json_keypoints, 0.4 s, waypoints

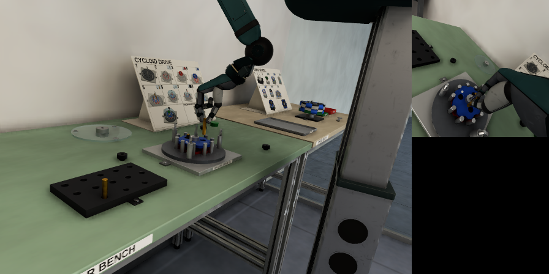R 329 61 123, 2 9 -100, 100 3 2, 0, tips 15 38 124, 16 58 125, 7 45 63. Base. Camera 16 809 297, 36 -89 -27, -91 -41 12
{"arm": {"points": [327.5, 49.5, 242.7, 319.3, 60.4, 123.1, 339.3, 61.0, 123.4], "thumb": [15.3, 37.8, 124.0], "index": [15.8, 57.8, 125.1], "middle": [6.5, 44.7, 63.1]}, "base": [0.0, 0.0, 0.000]}

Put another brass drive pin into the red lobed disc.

{"arm": {"points": [333.7, 28.9, 224.7, 326.3, 40.2, 105.0, 346.6, 39.4, 105.4], "thumb": [16.2, 47.3, 120.9], "index": [16.8, 48.5, 121.6], "middle": [6.5, 44.8, 63.1]}, "base": [0.2, 0.0, 0.000]}
